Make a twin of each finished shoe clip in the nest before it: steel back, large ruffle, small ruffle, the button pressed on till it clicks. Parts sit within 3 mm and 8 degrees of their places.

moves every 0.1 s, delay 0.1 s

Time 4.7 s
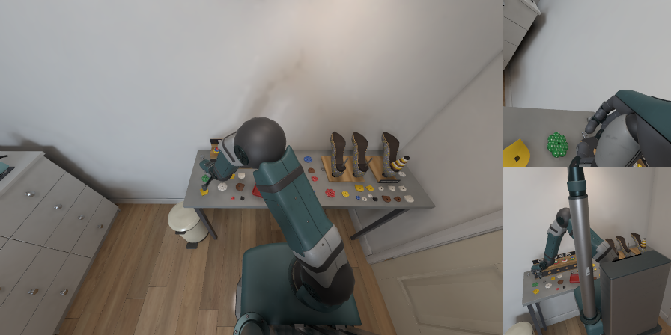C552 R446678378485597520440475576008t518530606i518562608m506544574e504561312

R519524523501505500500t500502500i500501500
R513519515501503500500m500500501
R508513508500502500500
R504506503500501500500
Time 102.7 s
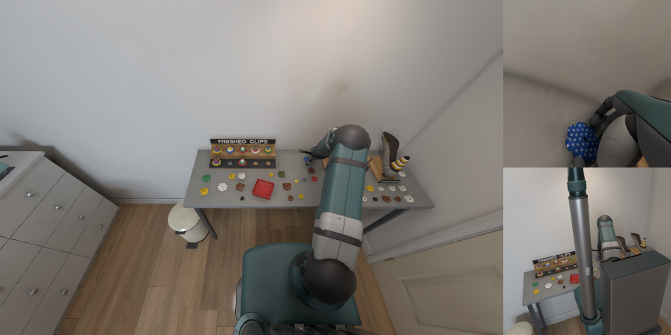C552 R588702420487599507548500588031t516515608i516578609m506544574e567583335

Rt500500501i500500501
R500501500t499503501i500497500m500500498
Rt500506500i501494499m500500497
Ri501493498m500500497
Ri501495499m500500497
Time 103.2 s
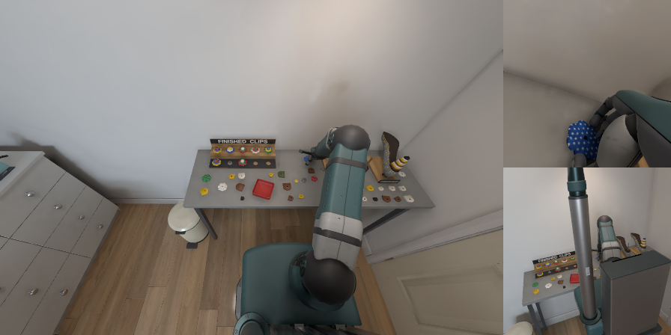C552 R588702420487599507548500588028t516517608i516577608m506544572e567583335

Rt500502500i500498500m500500497
Rm500500497
Rm500500497
hold
hold
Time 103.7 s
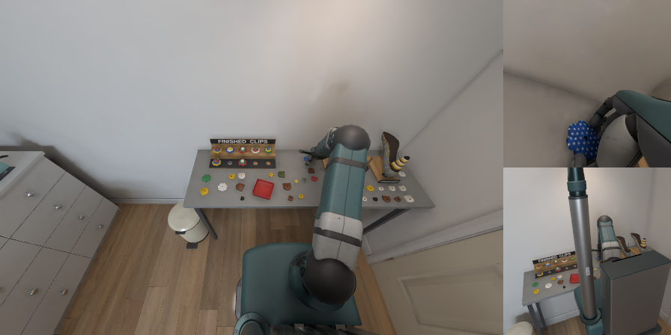C552 R588702420487599507548500588029t516516608i516577609m506544567e567583335

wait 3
R500497500m500500499
R499492500i500499500
R498481500t500503499i501497498
R495472499501499500500
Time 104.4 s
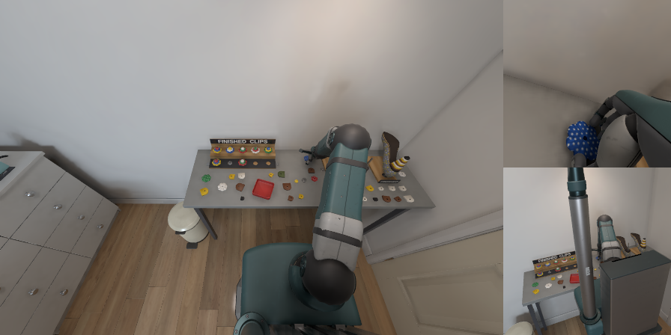C552 R587699420487599507548500588029t516517608i516577609m506544566e566580334

R486462499502498500500
R476459498503498500500i500498499m500500501
R462465497505496501500
R452477496505494501500
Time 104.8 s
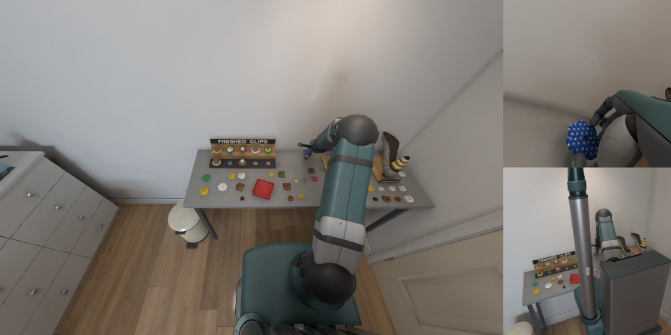C552 R578683419487598512545496589029t516517607i516577607m506544567e560568328

R445489496506493501500t500502499m500500501
R443496496507493501500
R442500495507493502500
R441501495507492502500
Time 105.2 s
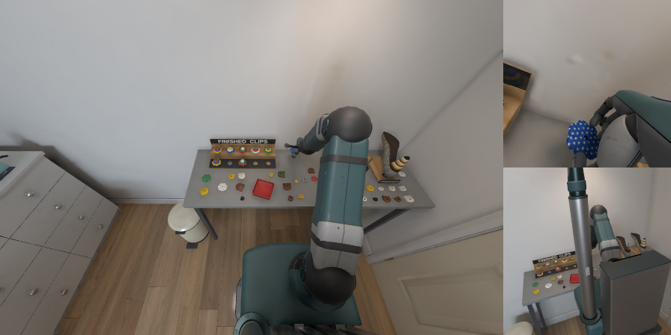C552 R556680417484597519536488592028t516517607i516577607m506544568e551563327

R441501496508492503500
R441500495508492503500
R441500495507493504500
R441500495507492504500
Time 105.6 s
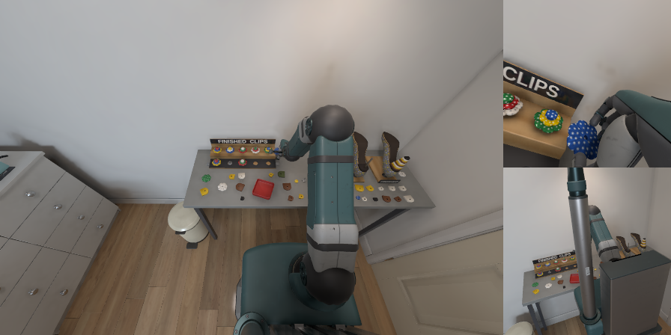C552 R532680416478594527526479594028t516517607i516577607m506544568e541563327

R441501495507492505500
R441501495508492505500
R441501495507492505500
R441500495506491505500
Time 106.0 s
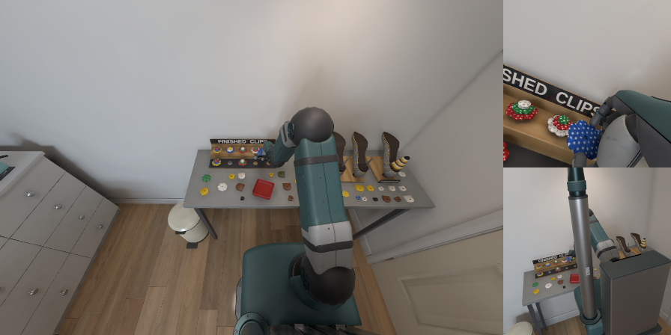C552 R509680414469589534517470594028t516517607i516577607m506544568e531566328

R441500495506491505500
R441501495505491504500
R442503495504491504500
R444507495503491504500
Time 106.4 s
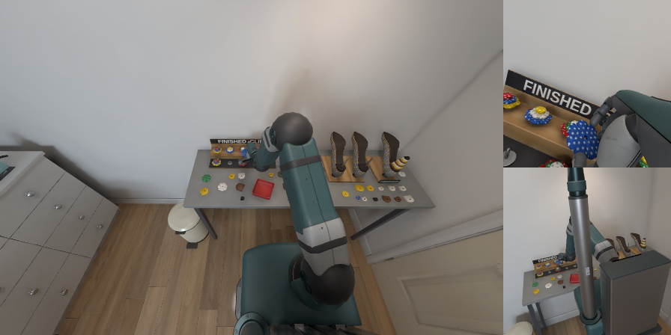C552 R485681412459584535507465593028t516517607i516577607m506544568e520570328

R451515495502492502500
R459521496501493501500
R473522497
R485518498500498501500
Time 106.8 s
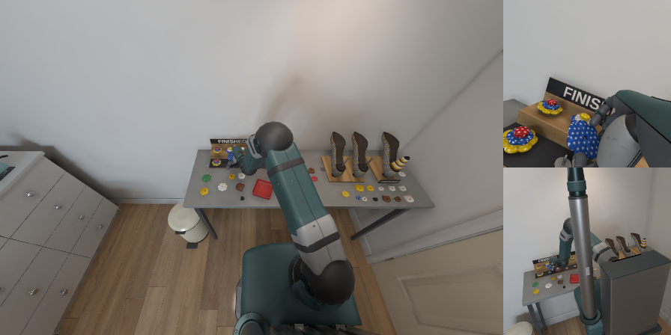C552 R468688411455583533500463593028t516517607i516578607m506544568e512578330

R495510499
R498503499
hold
hold
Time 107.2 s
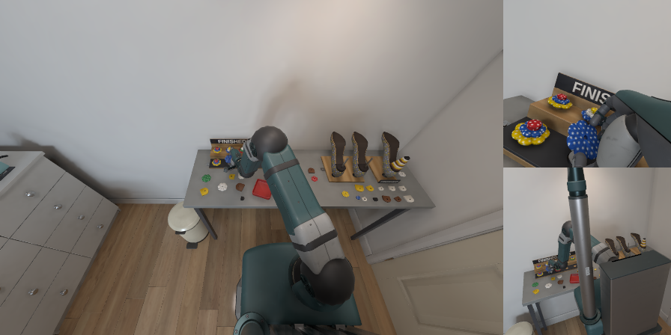C552 R466691411454583533499463593028t516517607i516578607m506544568e511581331

R500504500
R501507499
R501508499
R501507499
